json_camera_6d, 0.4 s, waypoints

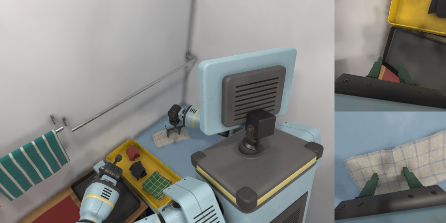R 43 151 1402, -1 72 70, -95 22 -24, 67. L -324 303 1008, -48 28 83, 58 81 7, 40. Base. Camera 1099, 2 -72 -70
{"right": {"position": [0.043, 0.151, 1.402], "rotation": [0.324, 0.662, -0.676, -0.946, 0.216, -0.241], "gripper": 0.067}, "left": {"position": [-0.324, 0.303, 1.008], "rotation": [0.657, -0.519, 0.547, 0.584, 0.809, 0.066], "gripper": 0.040}, "base": [0.000, 0.000, 0.000]}

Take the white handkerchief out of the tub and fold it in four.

{"right": {"position": [0.044, 0.153, 1.403], "rotation": [0.323, 0.661, -0.677, -0.946, 0.217, -0.240], "gripper": 0.082}, "left": {"position": [-0.324, 0.303, 1.008], "rotation": [0.657, -0.519, 0.547, 0.584, 0.809, 0.066], "gripper": 0.040}, "base": [0.000, 0.000, 0.000]}
